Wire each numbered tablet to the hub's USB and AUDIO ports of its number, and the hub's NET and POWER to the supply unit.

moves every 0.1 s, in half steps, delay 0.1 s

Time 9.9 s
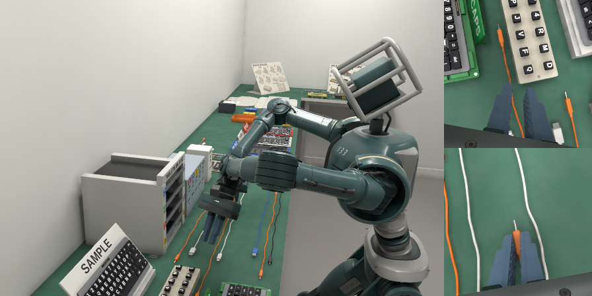C518 R520675626510587549598500480007e560590646 L497656509473587458416500555015e534582465

R517498582 L507528529500472500500
R517500584 L506532523500472500500
R516498580e548514552 L505536515500474500500
R516498576e550518550 L504534513500476500500
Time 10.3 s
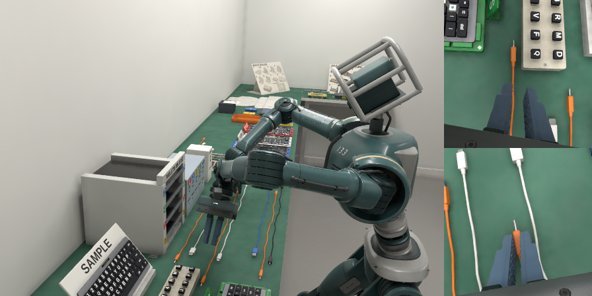C518 R524674644510587549598501480007e569591659 L498662516482587453406500535015e529586475

R514500565 L504528509500480500500
R508498545 L503520506500486500500
R505498526 L500510502500492500500
hold
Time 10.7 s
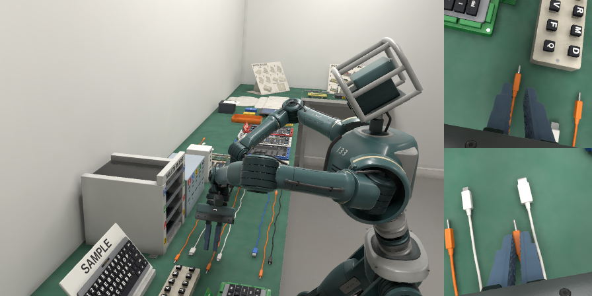C518 R527674658510587549598501480007e578594668 L499668518490586451402500520015e527590480

R500500502
L500500500
hold
L500508498
L497522494
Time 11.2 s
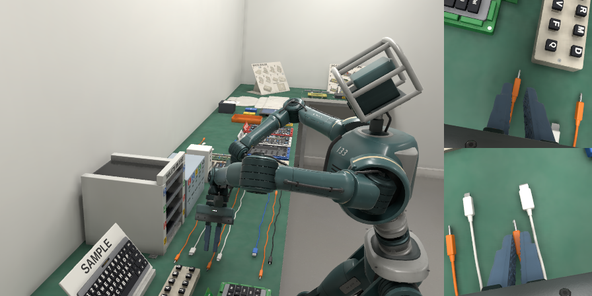C518 R527674659510587549598501480007e579594668 L499668518491586451402500519015e527591481

L496536491
L498544490502500500500
L499540494
L500528498
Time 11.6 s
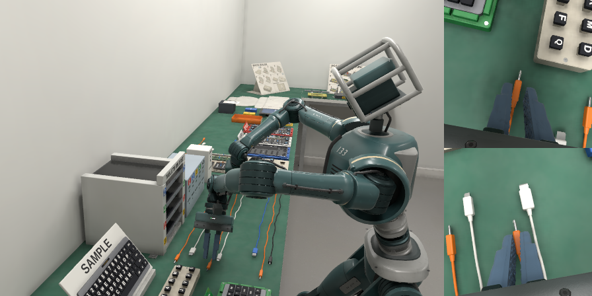C518 R527674659510587549598501480007e579594668 L498675516491587451402500519015e526594480

L498516500
hold
hold
L500502500500502500485
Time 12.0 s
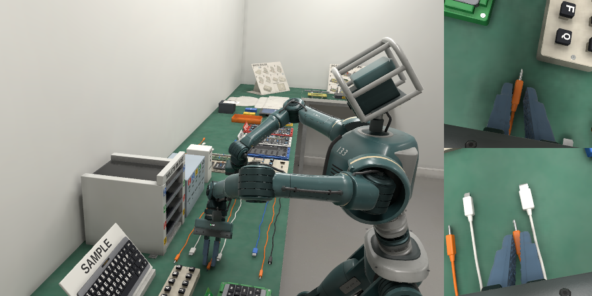C518 R527674659510587549598501480007e579594668 L498679516491587451402500519015e526597481

hold
L500502500500500500500
hold
R500498500 L502500500
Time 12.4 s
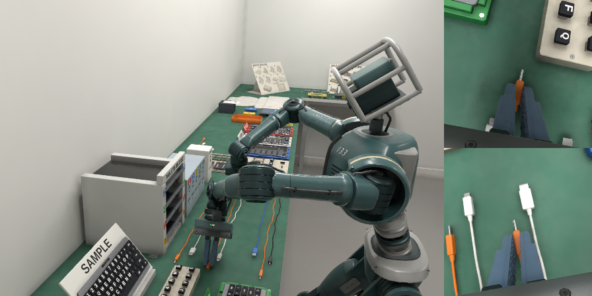C518 R527674659510587549598501480007e579594668 L498679516490587451402500520008e526597481

R500490500500496500500 L502492500500504500500
R498480500500490500500 L500478500500510500500
R495466497500482500500 L497460505500516500500
R491454494500476500500 L494448509500524500500
